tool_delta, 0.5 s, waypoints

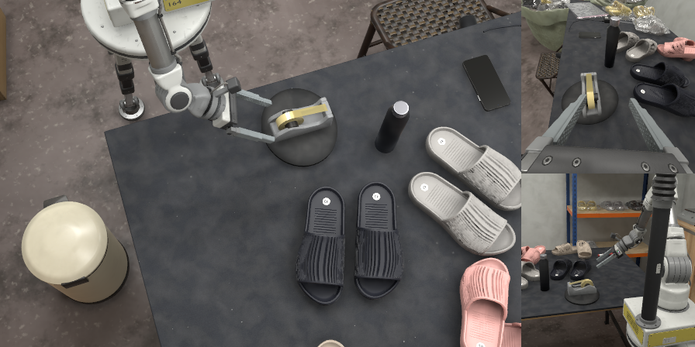R 14 1355 629, 78 63 4, 7 -2 -100, 80. Camera 1529, 0 94 35, 100 0 0

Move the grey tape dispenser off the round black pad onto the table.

R466464555523512486500
